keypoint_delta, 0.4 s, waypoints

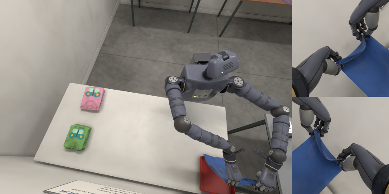R 525 954 -119, 1 88 -48, 20 -47 -86, 0, tips 16 44 123, 21 57 125, 4 57 125, -13 53 122, -27 55 110. L 661 955 -142, -17 88 -45, 48 47 74, 0, tips 16 -43 122, 21 -57 125, 4 -58 124, -12 -55 122, -28 -56 109. Base. Camera 1298, 0 91 42, 100 -1 0

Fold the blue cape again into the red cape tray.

R497516486500499497500499498t501508497i499492497m500498499r500501500l500500500 L498516485499499497499499497t500495498i500506498m500501500r500499500 B500500500
